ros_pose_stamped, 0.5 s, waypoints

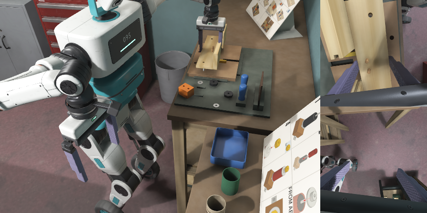R 346 -448 1101, 0 0 -100, 0 -100 0, 128. L 306 447 932, 0 0 -100, -98 -21 0, 79. Base. Camera 775 -795 1707, -41 64 -65, 87 48 -7
right_pose: {position: {x: 0.3463, y: -0.4480, z: 1.1008}, orientation: {x: -1.000, y: 0.000, z: 0.000, w: 0.000}}
right_gripper: {position: 0.1280}
left_pose: {position: {x: 0.3057, y: 0.4468, z: 0.9318}, orientation: {x: -0.776, y: 0.630, z: -0.001, w: 0.002}}
left_gripper: {position: 0.0794}
base: {forward: 0.0000, left: 0.0000, turn_left: 0.000}

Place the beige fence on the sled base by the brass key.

right_pose: {position: {x: 0.3462, y: -0.4482, z: 1.1008}, orientation: {x: -1.000, y: 0.000, z: 0.000, w: 0.000}}
left_pose: {position: {x: 0.3060, y: 0.4471, z: 0.9201}, orientation: {x: -0.776, y: 0.631, z: -0.002, w: 0.003}}
left_gripper: {position: 0.0694}
base: {forward: 0.0002, left: 0.0001, turn_left: 0.001}
